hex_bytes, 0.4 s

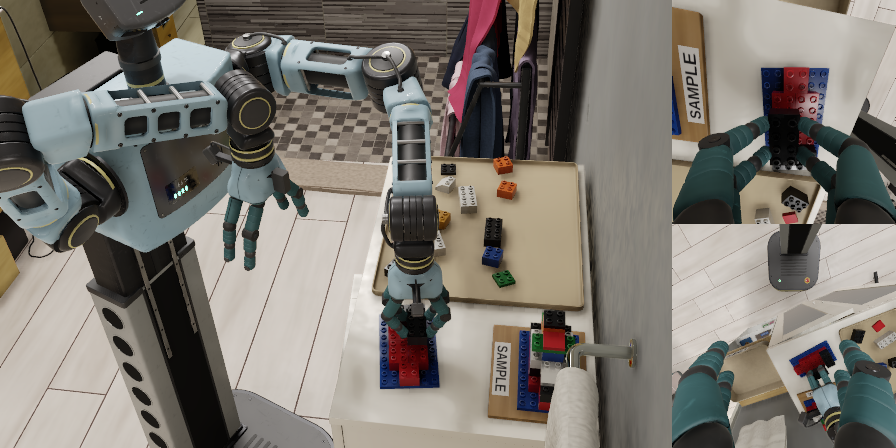R -167 778 918, 0 100 0, 55 0 83, 112, tips 19 -66 131, 19 66 131, -19 66 131, -19 -66 131. L 48 988 913, 0 100 0, -100 0 4, 24, tips 19 20 130, 19 -20 131, -19 -20 131, -19 20 131. Base. Camera 1062, -5 64 76, 100 8 0

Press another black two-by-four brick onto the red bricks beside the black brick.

8008008008008008000008008008008008008008008008008008008007F77FB82F800800800E9E80280480C8008017F380080F7ED8007ED7EA800800800
